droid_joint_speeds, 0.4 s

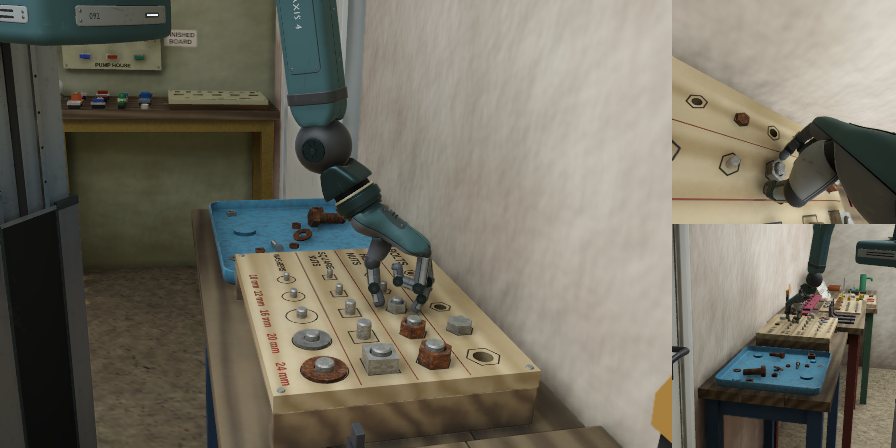R joints 1 75 95 -28 -7, 611 6 90, 2 -7 -100, 100 9 1, 22, tips 15 21 124, 15 73 126, 7 44 69. Torso joints 906. Base. Camera 817 -826 486, -32 89 -32, 93 36 5

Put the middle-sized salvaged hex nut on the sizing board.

[0.00, 0.00, 0.00, 0.00, 0.00, 0.89, 0.002, 0.031, -0.003, 0.003, -0.026, -0.004, -0.002, -0.003, 0.003, 0.000, 0.000, 0.000, 0.000]
